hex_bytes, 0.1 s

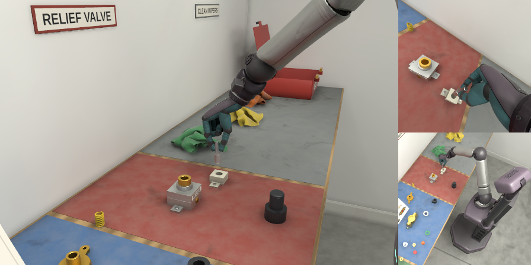R 48 358 848, 3 99 -15, -91 9 41, 0, tips 15 35 124, 16 57 126, 6 44 68, -9 40 60, -21 39 55. Camera 461, 0 35 94, 100 0 0

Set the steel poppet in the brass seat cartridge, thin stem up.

90D83E7E87CB7CB7FDFFF8008008008008008008008008008008008007FE8077F1
